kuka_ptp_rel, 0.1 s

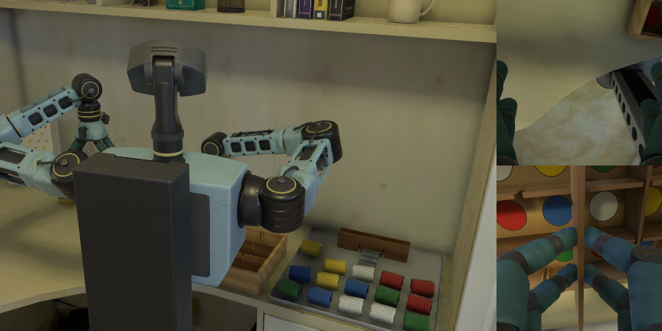R joints 102 16 -104 102 99 -71 6, 401 35 136, 2 10 -99, 21 97 10, 0, tips 19 -7 130, 19 7 131, -19 7 131, -19 -7 131. L joints 128 91 -97 130 -69 114 -46, 311 343 289, 0 0 -100, 0 -100 0, 112, tips 19 66 131, 19 -66 131, -19 -66 131, -19 66 131. Torso joints 658. Base. Camera -824 -389 808, 90 23 -37, 26 -97 3

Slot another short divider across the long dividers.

R: PTP_REL {A1 -0.46, A2 -0.47, A3 -0.25, A4 -0.34, A5 -0.44, A6 0.31, A7 0.18}
R: GRIP(0.1)
